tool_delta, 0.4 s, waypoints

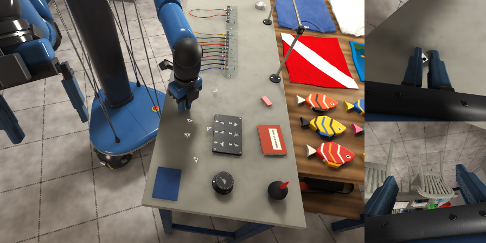R -206 312 201, 23 85 -47, 92 -4 38, 94. L 24 604 464, 0 100 0, 79 0 62, 15. Camera 623, 2 83 56, 100 -3 0

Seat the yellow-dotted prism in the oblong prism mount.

R500500500500500500500 L500500492500500500486
